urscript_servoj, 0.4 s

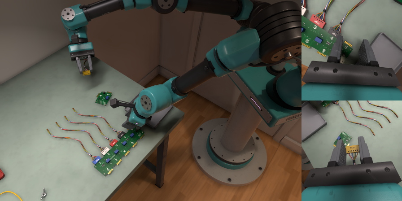R joints 3 67 32 38 82 78, 837 -173 131, 4 84 -54, 100 1 9, 29. L joints -9 48 106 -70 5 -137, 732 79 54, 43 -30 -85, -51 -86 5, 38. Camera 826 584 799, -21 -59 -78, -94 34 0
servoj([0.0529, 1.1759, 0.5499, 0.6589, 1.4384, 1.3541]) # right
rq_move(175) # right
servoj([-0.1613, 0.8370, 1.8415, -1.2138, 0.0805, -2.3844]) # left
rq_move(152) # left

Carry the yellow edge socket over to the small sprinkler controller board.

servoj([0.0956, 1.1732, 0.5147, 0.6572, 1.3916, 1.3731]) # right
rq_move(255) # right
servoj([-0.2600, 0.9038, 1.7147, -1.0696, 0.3352, -2.2203]) # left
